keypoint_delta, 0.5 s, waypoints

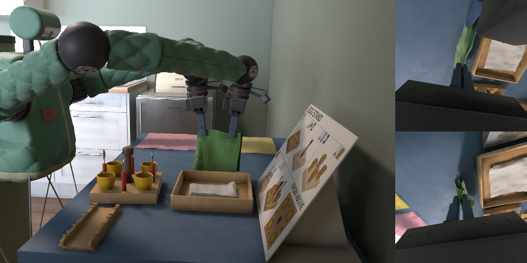R 116 271 1190, -14 99 3, -10 2 -100, 8. L 22 270 1203, 14 99 -4, -9 -3 -100, 3. Base. Camera 419, 0 22 98, 100 -2 0

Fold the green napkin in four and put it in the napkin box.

R496507456500501492501500501 L497509451500500511500499502 B500500500
